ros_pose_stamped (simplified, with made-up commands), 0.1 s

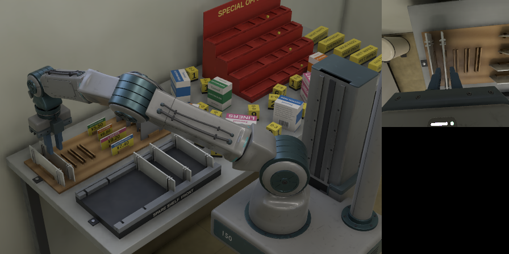R 304 -623 74, 0 -1 -100, -100 1 0, 20. Base. Camera 965 611 1115, -57 -58 -58, -72 70 0
pose: {position: {x: 0.3044, y: -0.6231, z: 0.0743}, orientation: {x: 0.703, y: -0.711, z: 0.003, w: 0.004}}
gripper: {position: 0.0201}
base: {forward: 0.0000, left: 0.0000, turn_left: 0.000}

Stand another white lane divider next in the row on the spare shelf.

pose: {position: {x: 0.3045, y: -0.6232, z: 0.0571}, orientation: {x: 0.703, y: -0.711, z: 0.003, w: 0.005}}
